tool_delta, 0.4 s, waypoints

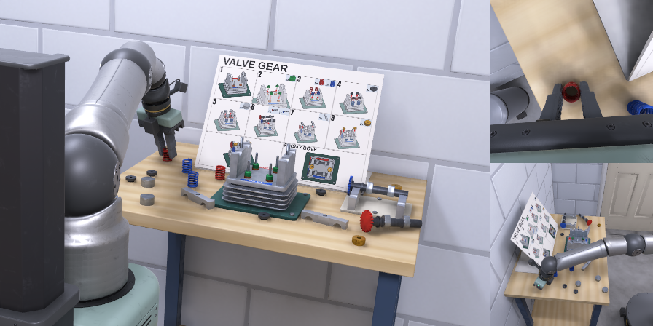R -156 520 1736, 20 94 28, 81 0 -58, 24. Camera 545, 2 29 96, 100 -8 0

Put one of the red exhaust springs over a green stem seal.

R507510478499499504476
